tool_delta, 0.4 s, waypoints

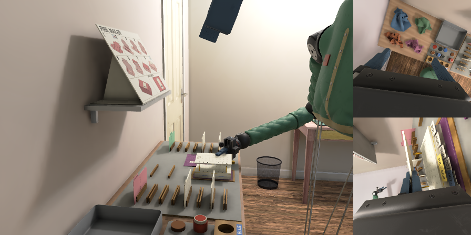R 198 472 1327, -71 15 -69, 4 98 17, 4. L 38 -31 286, -36 93 1, 5 0 100, 110. Base. Camera 573, 0 21 98, 100 1 0

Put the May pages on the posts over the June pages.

R497530503500501498496 L500500500
